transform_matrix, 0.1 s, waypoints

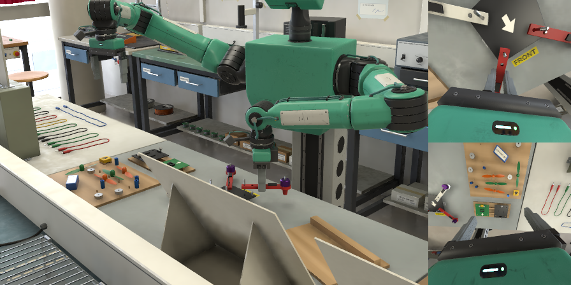R 536 -414 326, 0 0 -100, 0 -100 0, 110. L 483 103 51, 0 0 -100, -86 -51 0, 17. Base. Camera 1688 825 680, -76 -56 -33, -58 81 -4
right matrix: 1.000 0.000 -0.002 0.536 0.000 -1.000 0.002 -0.414 -0.002 -0.002 -1.000 0.326; gripper: 0.110
left matrix: 0.515 -0.857 0.003 0.483 -0.857 -0.515 -0.001 0.103 0.002 -0.002 -1.000 0.051; gripper: 0.017
base: 0.000 0.000 0.000

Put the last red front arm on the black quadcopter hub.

right matrix: 1.000 0.000 -0.001 0.536 0.000 -1.000 0.001 -0.414 -0.001 -0.001 -1.000 0.326
left matrix: 0.515 -0.857 -0.003 0.483 -0.857 -0.515 -0.006 0.103 0.004 0.005 -1.000 0.029; gripper: 0.000
